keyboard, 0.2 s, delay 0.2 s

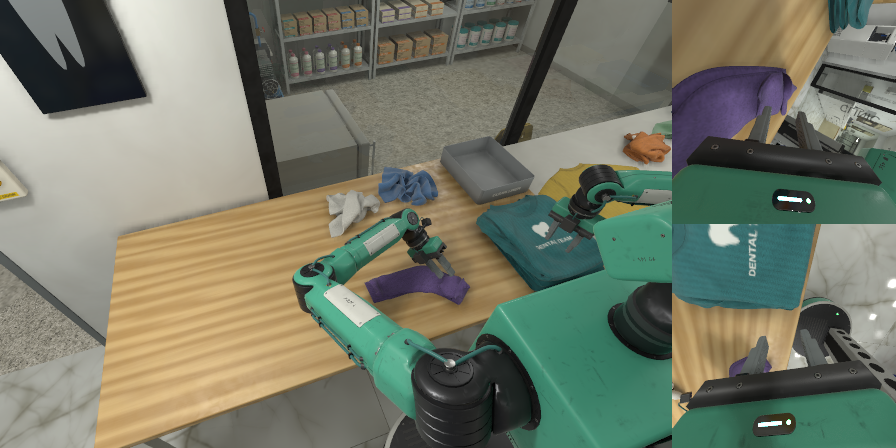R 602 769 616, 0 100 -1, 62 -1 -79, 48. L 315 916 616, 63 63 -46, 50 -78 -37, 37. Base. Camera 990, -2 74 67, 100 2 0

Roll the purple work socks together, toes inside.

L> d3 r5 s2 i4 j5 z12
